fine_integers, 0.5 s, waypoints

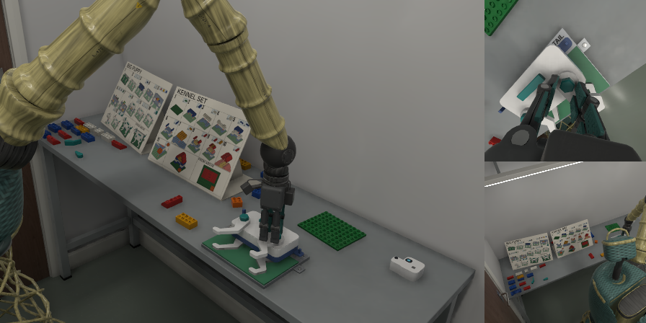R 512 -652 93, -1 1 -100, -94 -34 1, 34. Base. Camera -383 -1176 781, 74 52 -43, 59 -81 3
51153,-65190,9309,25678,-18090,-157,3381,0,0,0

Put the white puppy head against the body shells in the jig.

55780,-66110,12342,25283,-18608,-55,7331,10,1,1
